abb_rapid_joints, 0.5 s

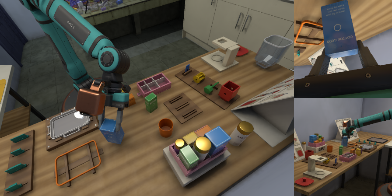R joints -19 -3 113 -48 56 85, 696 78 928, 52 -47 -71, 67 74 0, 54. Camera 1004 114 1361, -61 24 -76, 46 88 -10
MoveAbsJ [-19.4,-2.7,112.9,-48.3,55.8,84.6], vmax, fine, tool0;
g_MoveTo 53.9;

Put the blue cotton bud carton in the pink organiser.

MoveAbsJ [-23.8,-5.4,109.3,-44.8,60.1,79.1], vmax, fine, tool0;
g_MoveTo 51.1;
